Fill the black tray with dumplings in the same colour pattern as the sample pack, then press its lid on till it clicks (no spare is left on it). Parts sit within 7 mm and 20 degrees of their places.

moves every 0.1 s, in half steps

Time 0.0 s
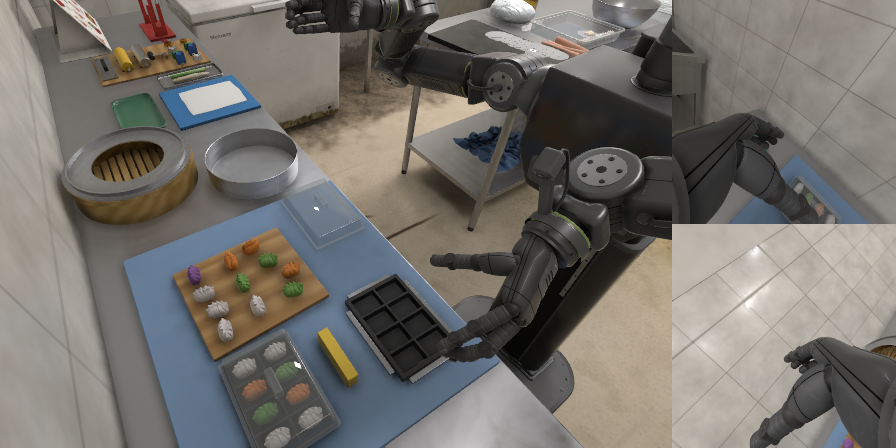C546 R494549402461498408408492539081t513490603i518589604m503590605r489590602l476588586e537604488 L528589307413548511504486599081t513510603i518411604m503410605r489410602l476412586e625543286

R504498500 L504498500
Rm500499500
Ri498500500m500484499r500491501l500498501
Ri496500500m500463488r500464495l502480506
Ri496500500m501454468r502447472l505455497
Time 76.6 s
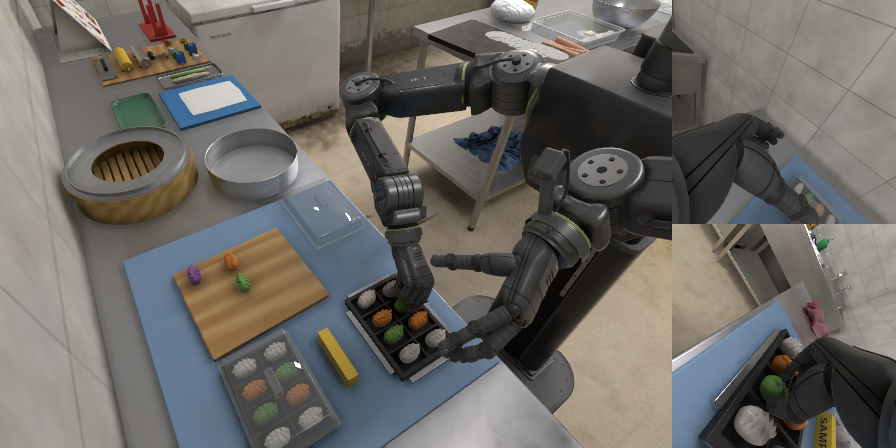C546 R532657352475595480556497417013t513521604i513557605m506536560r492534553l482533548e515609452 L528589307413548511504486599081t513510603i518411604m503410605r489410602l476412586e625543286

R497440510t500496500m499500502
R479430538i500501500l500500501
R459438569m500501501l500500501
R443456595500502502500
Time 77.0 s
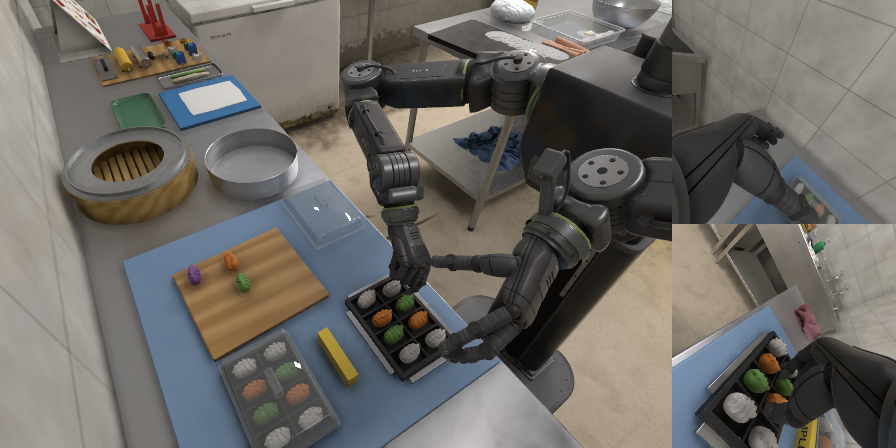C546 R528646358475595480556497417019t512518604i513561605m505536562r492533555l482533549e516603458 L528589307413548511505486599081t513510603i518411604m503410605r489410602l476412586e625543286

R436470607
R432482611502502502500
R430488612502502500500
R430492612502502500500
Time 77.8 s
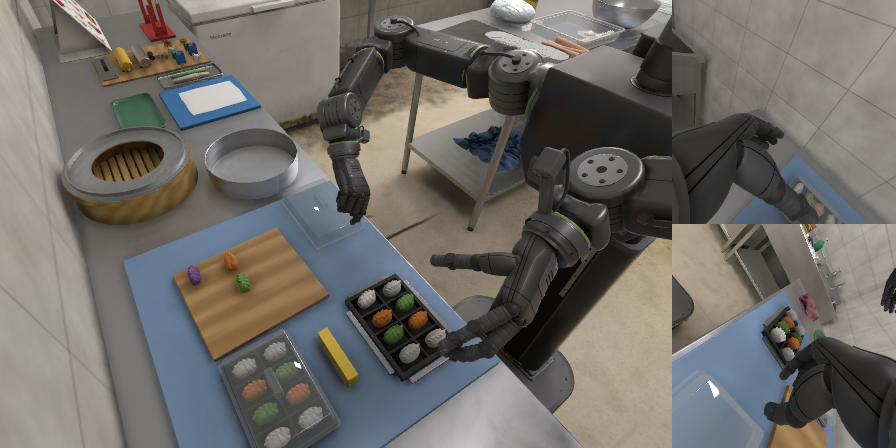C546 R503642397473594481554498416019t512517604i513561605m505536562r492533555l482533550e535590488 L528589307413548511505486599081t513510603i518411604m503410605r489410602l476412586e625543286

R434504609
R445504592502502502500
R457502571
R475500542
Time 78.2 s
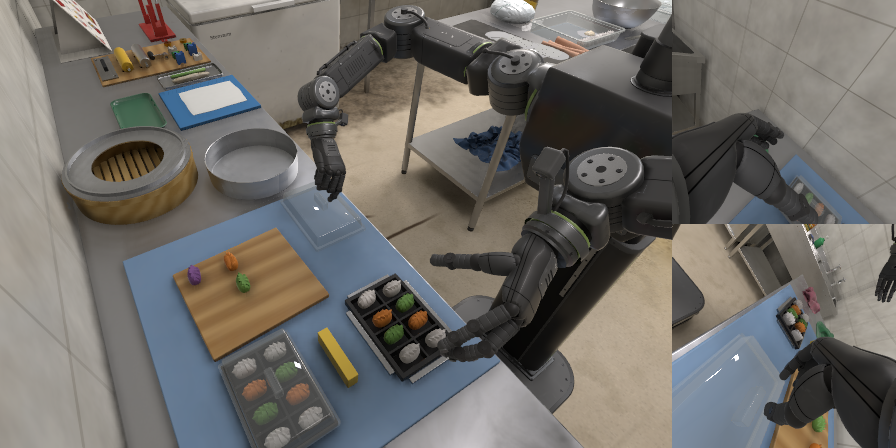C546 R492643414473594482553499415019t512517604i513561605m505536562r492533555l482533550e540587492 L528589307413548511505486599081t513510603i518411604m503410605r489410602l476412586e625543286

hold
hold
hold
R504504500t500496500i499504500
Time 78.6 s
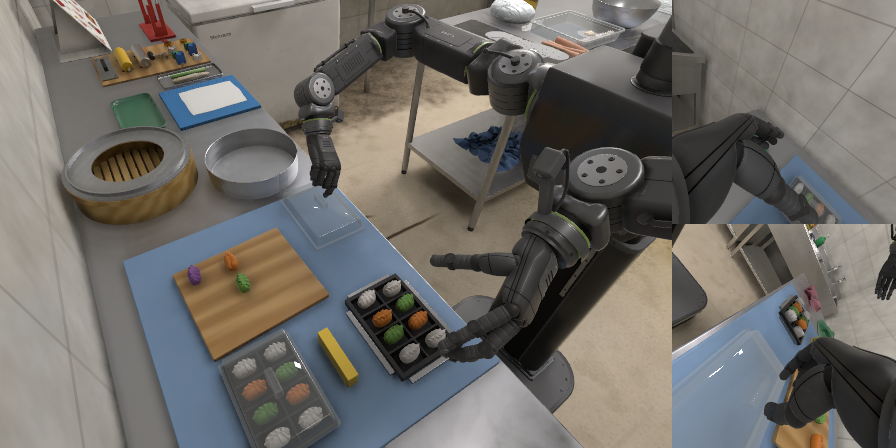C546 R490643416472594482553500415019t512517604i513561605m505536562r492533555l482533550e540587492 L528589307413548511504486599081t513510603i518411604m503410605r489410602l476412586e625543286

R502510500t500491500i499510500
R502524502t500487500i500513500
R502536502502502500500
R504540500
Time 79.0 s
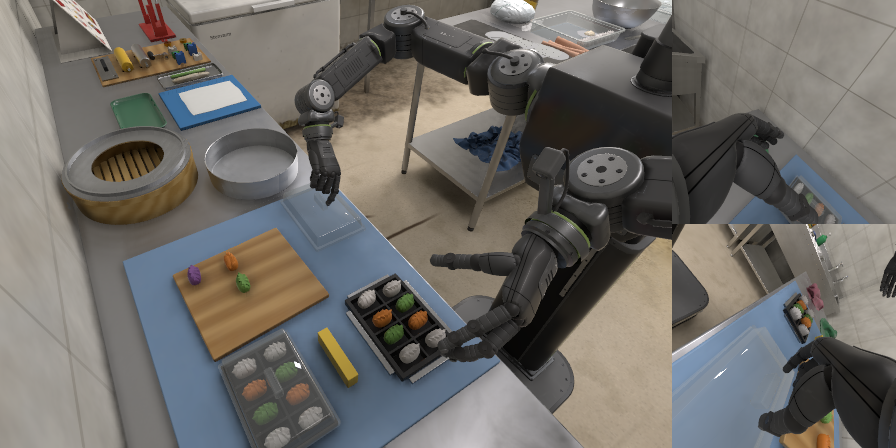C546 R490647416472595483552500415038t512505604i513574605m505536562r492533555l482533550e540587492 L528589307413548511504486599081t513510603i518411604m503410605r489410602l476412586e625543286

R504538500
R504524500
hold
hold
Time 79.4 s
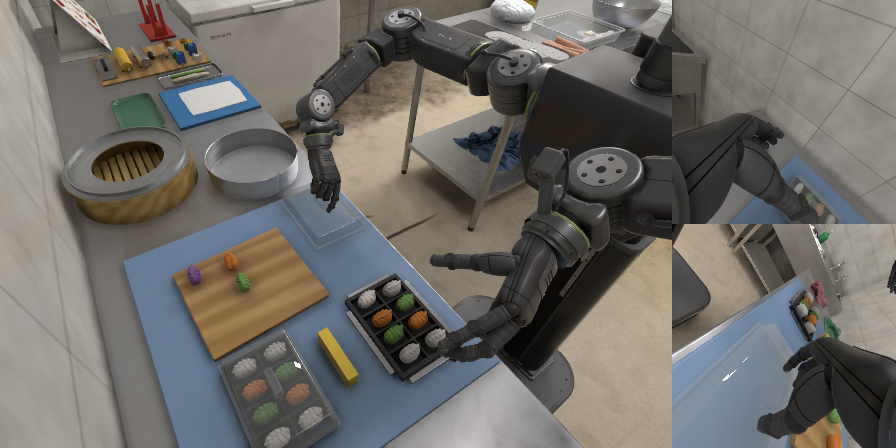C546 R491652416472595483552500415039t512504604i513575605m505536562r492533555l482533550e539588491 L528589307413548511504486599081t513510603i518411604m503410605r489410602l476412586e625543286

hold
R502498500t500504500i500495500
Rt500510500i500490500
Rt500503500i500497500
Rt500506500i500494500m500500499l500500499
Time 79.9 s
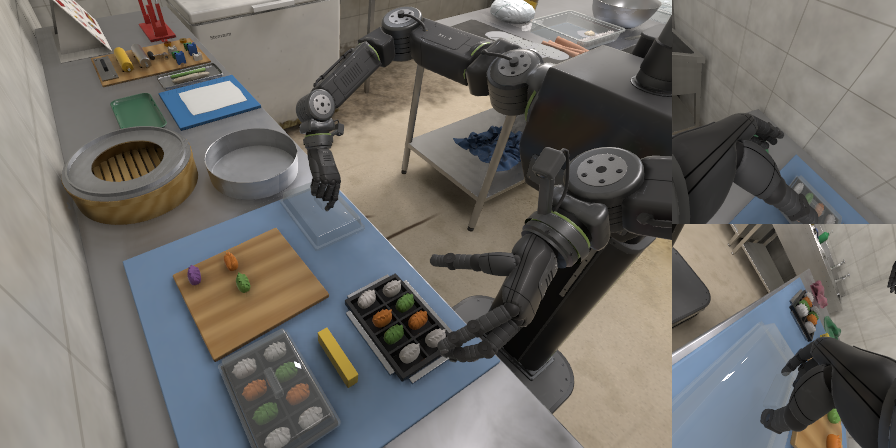C546 R491652416472595483552500415030t512510604i513568605m505536562r492533555l482533550e539588491 L528589307413548511504486599081t513510603i518411604m503410605r489410602l476412586e625543286

Rt501510499i501490499m500500497r500500498l501500498
Rt501513499i501488499
Rt501513499i501488499m500500497r500500497l501500498
Rm500500497l500500498
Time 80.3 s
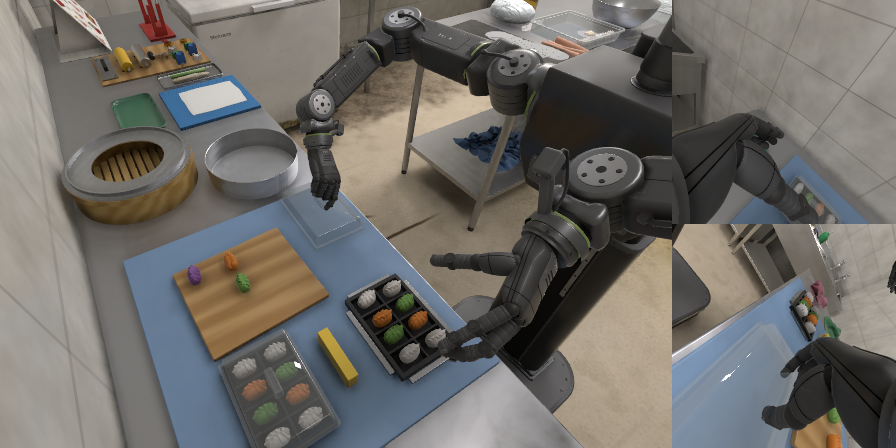C546 R491652416472595483552500415025t513513605i513565605m506537558r492533552l483533547e539588491 L528589307413548511504486599081t513510603i518411604m503410605r489410602l476412586e625543286

R502496500t501512498i501488498r500500498l500500498
R502480500m500500497r500500498l500500498
R502464498r500500498
R504456498
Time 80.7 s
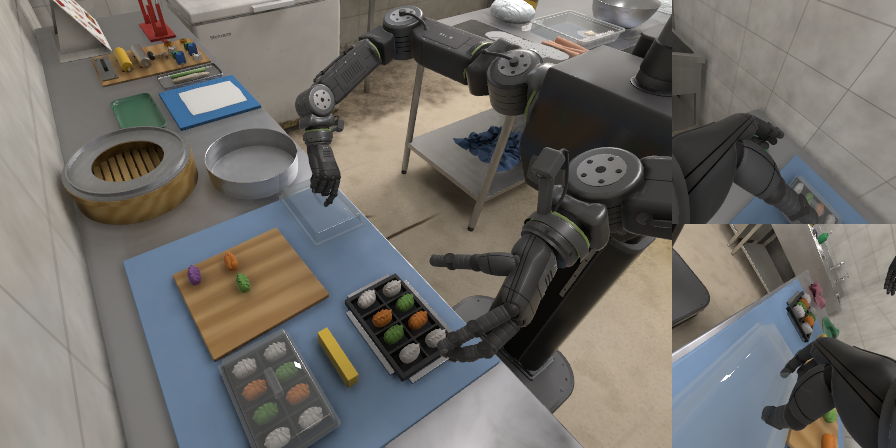C546 R490648416472595483552500415025t513513604i513565605m506537555r492533550l482533545e540588492 L528589307413548511504486599081t513510603i518411604m503410605r489410602l476412586e625543286

R504460500m500500498r499501498l500501498
R504472500
R502484500
Rm500501499r500501499l500501499
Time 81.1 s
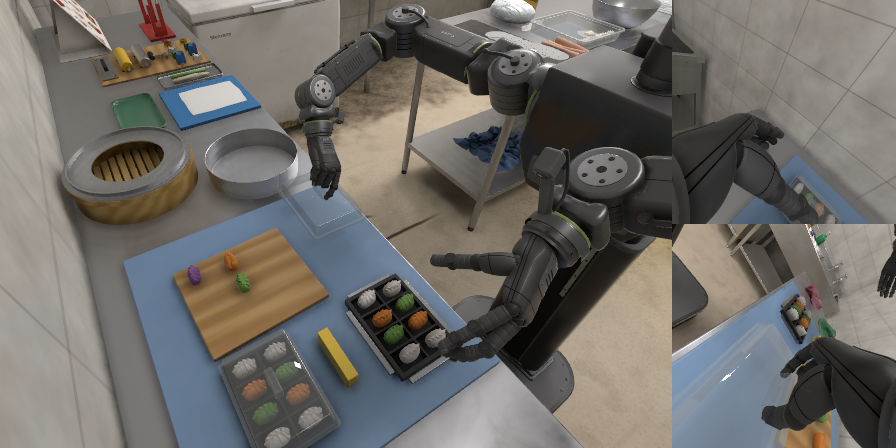C546 R491644416472595483552500415025t513513604i513565605m506537554r491534548l482534543e540587492 L528589307413548511504486599081t513510603i518411604m503410605r489410602l476412586e625543286

hold
hold
R509478489
R518460473
R534460441r500501499l500501500
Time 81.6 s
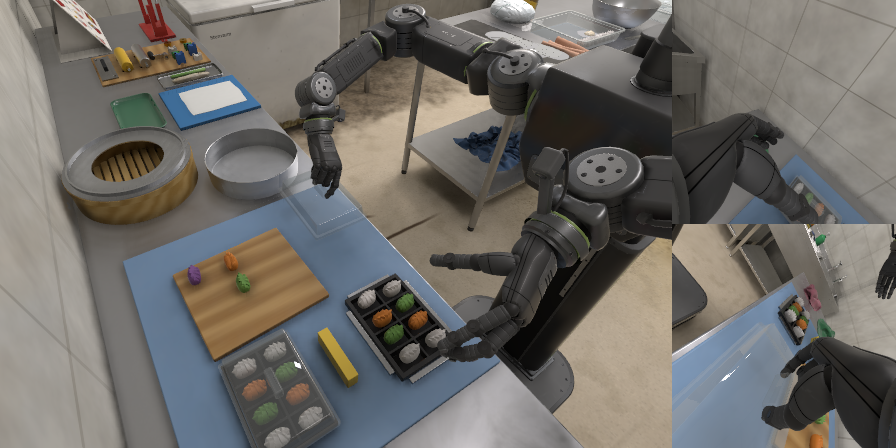C546 R491641415472595483552500415026t513513604i513565605m506538553r492535548l482535543e540587492 L528589307413548511504486599081t513510603i518411604m503410605r489410602l476412586e625543286

R548474414
R556486395
R560492389
R560492387e446526452
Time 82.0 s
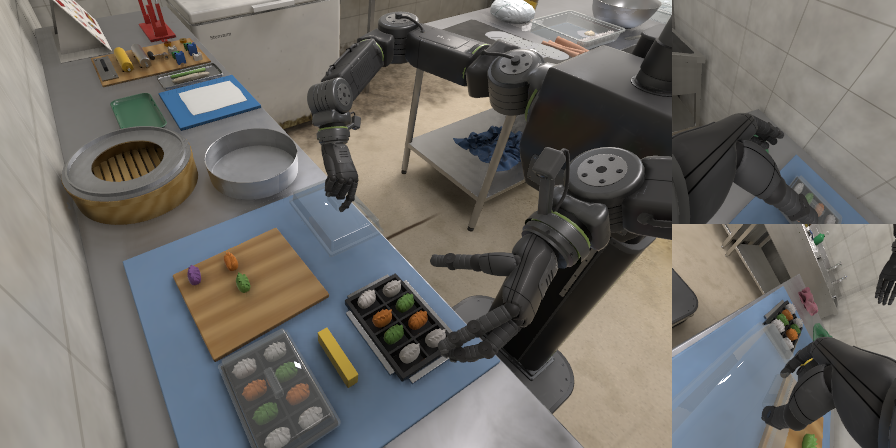C546 R500638398472595484552501414026t513513604i513565605m506538553r492536547l482535543e535590487 L528589307413548511504486599081t513510603i518411604m503410605r489410602l476412586e625543286

R562494387498498500500e443524442
R562496387e441522432
R562498389
R562500389
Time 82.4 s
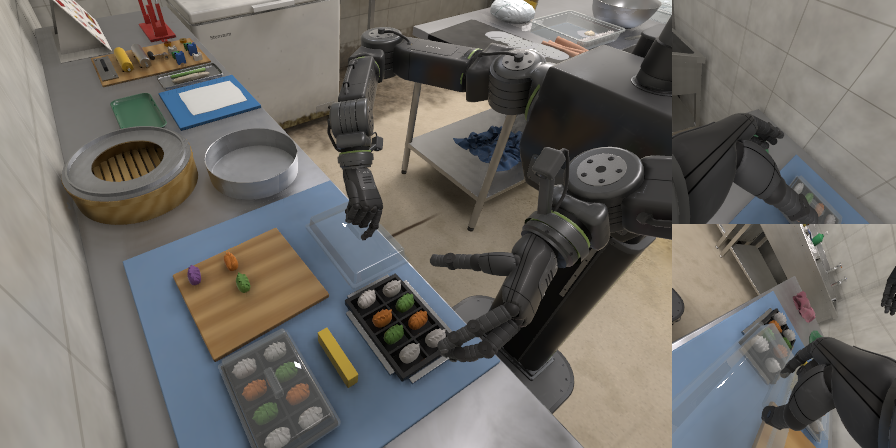C546 R510637378472595483552501415026t513513604i513565605m506538553r492536547l482535543e524594476 L528589307413548511504486599081t513510603i518411604m503410605r489410602l476412586e625543286

R562500389
R562502389
R562504389
R558504393
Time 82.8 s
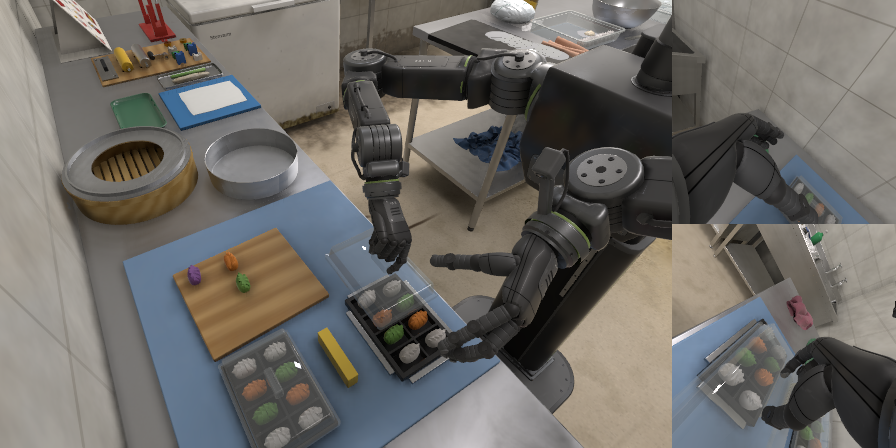C546 R521638358472595483553501415026t513513604i513565605m506538553r492536547l482535543e515599458 L528589307413548511504486599081t513510603i518411604m503410605r489410602l476412586e625543286

R553506402e472518390
R541514429
R527522456
R513520481
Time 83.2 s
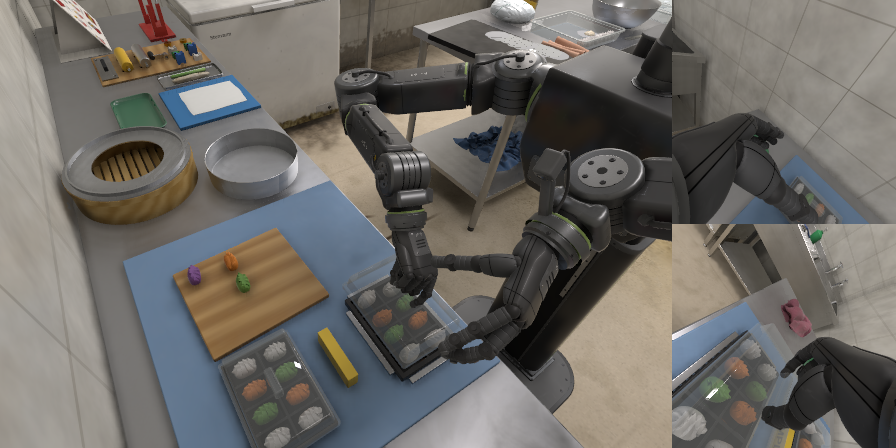C546 R529640344472595483553500415026t513513604i513565605m506538553r492536547l482535543e511602443 L528589307413548511504486599081t513510603i518411604m503410605r489410602l476412586e625543286

hold
hold
hold
hold
hold
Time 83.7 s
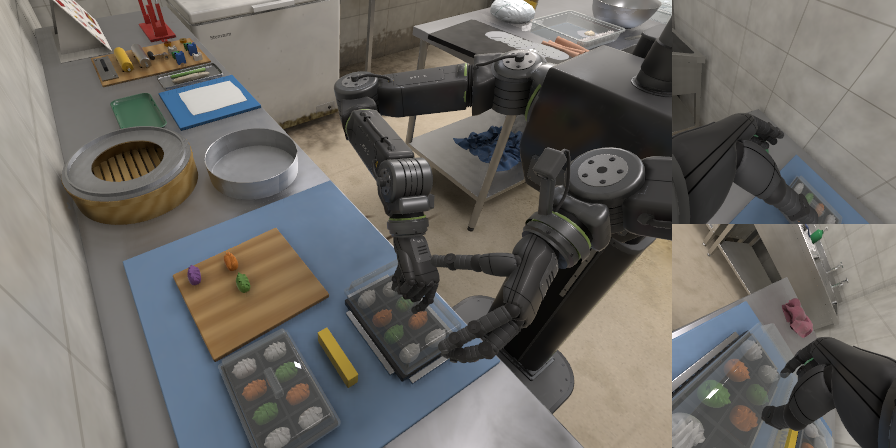C546 R529642343472595483553500415026t513513604i513565605m506538553r492536547l482535543e511603442 L528589307413548511504486599081t513510603i518411604m503410605r489410602l476412586e625543286

R502498502
hold
R500498502
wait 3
R502514502
R502528500
